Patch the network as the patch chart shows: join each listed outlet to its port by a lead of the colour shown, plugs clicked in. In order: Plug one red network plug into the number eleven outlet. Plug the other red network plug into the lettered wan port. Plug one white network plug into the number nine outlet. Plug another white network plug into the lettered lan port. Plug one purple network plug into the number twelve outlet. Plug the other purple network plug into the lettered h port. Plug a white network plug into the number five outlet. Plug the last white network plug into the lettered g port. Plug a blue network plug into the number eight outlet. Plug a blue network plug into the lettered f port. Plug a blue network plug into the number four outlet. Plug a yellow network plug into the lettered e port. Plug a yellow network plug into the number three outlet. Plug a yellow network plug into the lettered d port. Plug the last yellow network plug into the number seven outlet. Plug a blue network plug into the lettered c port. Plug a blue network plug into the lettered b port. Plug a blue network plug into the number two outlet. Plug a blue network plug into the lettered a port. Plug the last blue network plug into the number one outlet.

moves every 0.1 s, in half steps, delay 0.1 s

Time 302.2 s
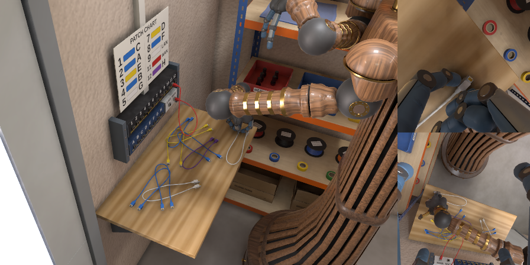C541 R595664586513597479429495430195t500390679i609500679m500609679r391500679e594620500 L567807609510598519535479591000t500479646i520500679m500524605r480500679e530692507

Lt500495495
Lt500495496
L502500500500500502500t500495495
L502502500t500495492
L502502500t500495492
L502502500t500495492
hold
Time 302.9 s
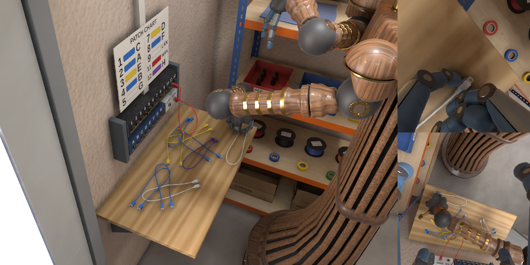C541 R595664586513597479429495430195t500390679i609500679m500609679r391500679e594620500 L567807609509598519535479591000t500479646i520500679m500524605r480500679e530692508

hold
Lt500495494
Lt500495495
hold
Lt500495495i492500499r508500499
L502500500
Lt500495492i492500499r508500499
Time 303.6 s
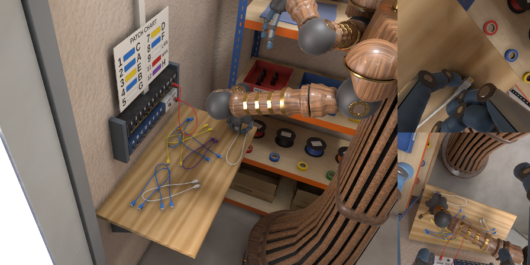C541 R595664586513597479429495430195t500390679i609500679m500609679r391500679e594620500 L567808609509598519535479591000t500479647i517500679m500524605r483500679e530693508

Li492500499r508500499
hold
hold
Li492500498r509501497
Lt500495495i491500498r511501496
Li489500496r513501494
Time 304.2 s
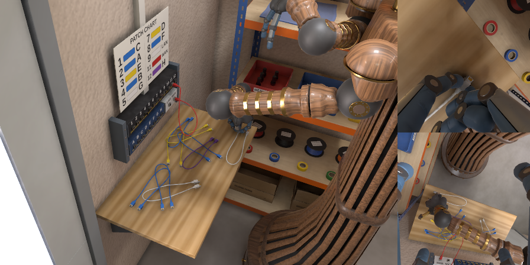C541 R595664586513597479429495430195t500390679i609500679m500609679r391500679e594620500 L567807609509598519535479591000t500479646i514500681m500524604r486500681e530692508

Lt500495496i486500493r516501491
hold
hold
Lt500495492i497500498r506500496
Li499500498r507499496
L504500500t500495492r509499495
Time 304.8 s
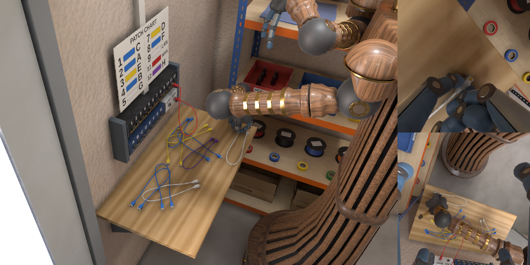C541 R595664586513597479429495430195t500390679i609500679m500609679r391500679e594620500 L567807609509598519535479591000t500479647i513500682m500524605r486500682e530692508

L502494500i497499497r513499493
L502484500t500495494i492499495r515500491
L504478500i485500492r516500490
L508480499
L512482497
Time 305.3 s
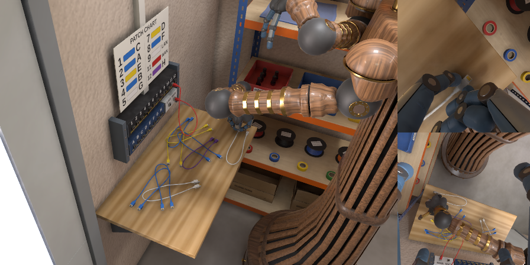C541 R595664586513597479429495430195t500390679i609500679m500609679r391500679e594620500 L567804609509598519535479591000t500479646i518499682m500524604r491500678e529691507

L520488494t500495496r498500502
L530496493
L535500491t500495492
L533500491t500495492r499500500
L529500491t500495492r502500499
